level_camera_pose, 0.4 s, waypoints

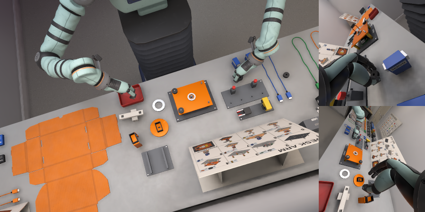R -260 882 374, -1 100 1, 96 1 -29, 30, tips 13 18 105, 18 61 105, 4 60 105. L 201 1109 521, 0 100 0, 81 0 59, 18, tips 13 -24 104, 18 -54 105, 3 -55 105. Base. Camera 1124, -14 93 33, 99 15 0
R435720343499600501596501471030t500500500i500500500m500500500 L550777380500600500581500559018t500500500i500500500m500500500 B500500500

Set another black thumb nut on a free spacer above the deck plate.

Rt501499500 L549770379500600500581500558004t501493498i500503499m500503499
